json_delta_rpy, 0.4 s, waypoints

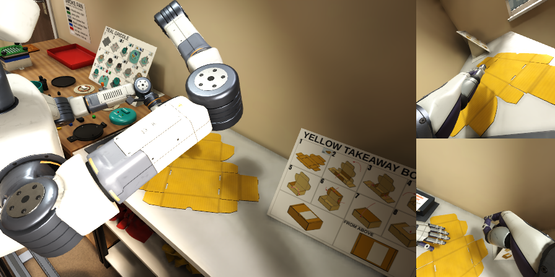R 578 102 1164, 0 0 -100, 100 0 0, 0, tips 33 79 95, 28 106 124, 5 40 64, -10 38 59, -22 37 55. L 543 245 861, -5 -31 -95, -44 86 -26, 28, tips 56 -104 74, 27 -141 101, 5 -154 102, -18 -145 97, -40 -123 85. Base. Camera 72 -609 1575, 50 64 -59, 81 -58 6

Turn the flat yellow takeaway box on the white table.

{"right": {"position": {"x": -4.3, "y": 6.7, "z": -4.9}, "rotation": {"roll": 2.5, "pitch": 1.8, "yaw": 0.3}, "thumb": {"thumb_x": 0.0, "thumb_y": -0.1, "thumb_z": 0.0}, "index": {"index_x": 0.4, "index_y": 3.9, "index_z": -2.4}, "middle": {"middle_x": 0.0, "middle_y": 0.0, "middle_z": -0.1}, "ring": {"ring_x": -0.2, "ring_y": -0.8, "ring_z": 0.3}, "little": {"little_x": 0.2, "little_y": 0.1, "little_z": 0.0}}, "left": {"position": {"x": 29.7, "y": -105.3, "z": -58.0}, "rotation": {"roll": 5.6, "pitch": -9.2, "yaw": -19.6}, "grip": 0.30, "index": {"index_x": -0.2, "index_y": -2.3, "index_z": -3.1}, "middle": {"middle_x": -0.4, "middle_y": 0.7, "middle_z": 0.8}, "ring": {"ring_x": 0.1, "ring_y": -0.1, "ring_z": -0.1}, "little": {"little_x": 0.3, "little_y": 0.1, "little_z": 0.4}}, "base": {"forward": 0.0, "left": -0.1, "turn_left": 0.0}}
